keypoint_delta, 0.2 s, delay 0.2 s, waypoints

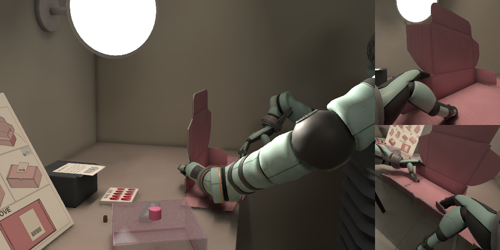R 224 297 1081, 8 88 -47, -99 13 9, 81, tips 13 -11 103, 18 90 103, 4 89 105. L 40 317 959, 13 57 81, 81 41 -42, 64, tips 21 -3 105, 18 -81 105, 3 -78 105. Base. Camera 1120, 0 17 98, 100 -3 0

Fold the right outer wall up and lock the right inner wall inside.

R492495565500499501500499500t500502501i500497502m500498500 L502508501506500499498496502t492504500i500501500m500500500 B500500500
